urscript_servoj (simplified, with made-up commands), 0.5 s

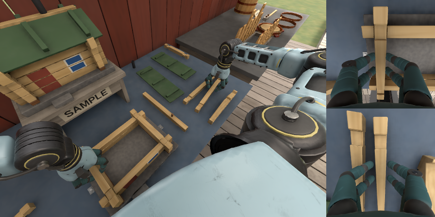R joints 73 92 -90 86 -88 74 -25, 374 -576 825, 0 0 -100, -95 -31 0, 28, tips 19 -22 131, 19 22 131, -19 23 131, -19 -22 131. L joints 105 39 -110 135 -88 75 13, 304 96 886, -1 1 -100, 18 -98 -1, 15, tips 18 15 130, 19 -16 130, -19 -16 131, -19 15 130. Torso joints 647. Base. Camera 112 -43 1337, 47 -33 -81, -57 -82 0
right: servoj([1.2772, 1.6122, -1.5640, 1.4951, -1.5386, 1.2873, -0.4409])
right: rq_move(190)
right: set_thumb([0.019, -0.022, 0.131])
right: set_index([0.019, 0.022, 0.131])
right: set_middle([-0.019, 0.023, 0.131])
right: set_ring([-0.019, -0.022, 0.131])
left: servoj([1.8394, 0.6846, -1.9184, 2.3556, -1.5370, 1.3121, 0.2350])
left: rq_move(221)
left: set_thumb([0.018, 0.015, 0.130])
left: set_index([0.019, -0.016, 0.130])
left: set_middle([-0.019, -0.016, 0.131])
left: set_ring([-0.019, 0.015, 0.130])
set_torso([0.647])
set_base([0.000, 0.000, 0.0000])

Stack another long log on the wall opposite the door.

right: servoj([1.2757, 1.6104, -1.5654, 1.4917, -1.5376, 1.2846, -0.4425])
right: rq_move(216)
right: set_thumb([0.019, -0.016, 0.131])
right: set_index([0.019, 0.015, 0.131])
right: set_middle([-0.019, 0.016, 0.131])
right: set_ring([-0.019, -0.017, 0.131])
left: servoj([1.8405, 0.6838, -1.9160, 2.3539, -1.5337, 1.3130, 0.2345])
left: rq_move(211)
left: set_thumb([0.019, 0.019, 0.130])
left: set_index([0.019, -0.019, 0.130])
left: set_middle([-0.019, -0.019, 0.131])
left: set_ring([-0.019, 0.019, 0.130])
set_base([0.000, 0.000, -0.0001])
